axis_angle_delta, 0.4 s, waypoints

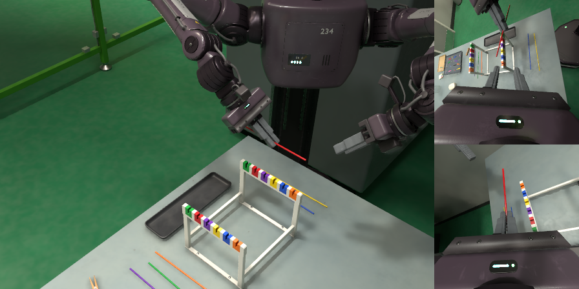R 514 -129 215, 32 66 -68, 64 -68 -37, 3. L 599 19 270, -18 -69 -70, -59 65 -48, 32. Camera 1443 -227 991, -76 -3 -65, -4 100 0

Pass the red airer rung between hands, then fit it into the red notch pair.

right position: 1.9 -1.7 -0.2; rotation: 0.76 0.08 -0.65 17.5; gripper: 0.0
left position: 1.1 2.1 0.5; rotation: 0.96 0.15 -0.25 0.2
